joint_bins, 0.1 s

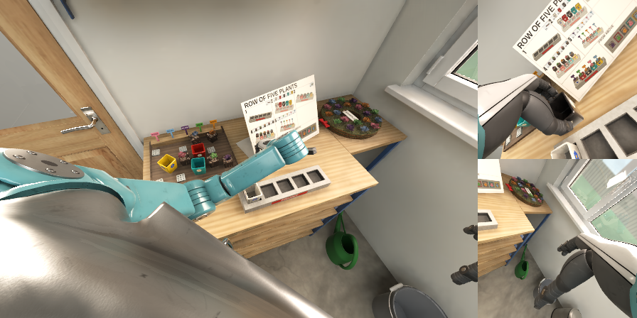R joints 25 50 -17 144 35 -113 61, 370 -291 293, 0 0 -100, 95 -31 0, 96, tips 15 -12 123, 21 106 124, 4 106 125. L joints 28 2 -33 95 -23 -111 75, 475 163 144, 0 0 -100, -58 -81 -1, 51, tips 15 -13 124, 21 -79 126, 4 -79 125. Torso joints 465. Base. Head 32 52. Camera 90 40 655, 53 33 -78, 53 -85 0

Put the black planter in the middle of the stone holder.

128 128 128 128 128 128 128 255 128 128 128 128 128 128 128 128 128 137 122 116 113 133 129 138 96 128 128 128 128 128 128 128 128 128 128 128 128 128 128 128
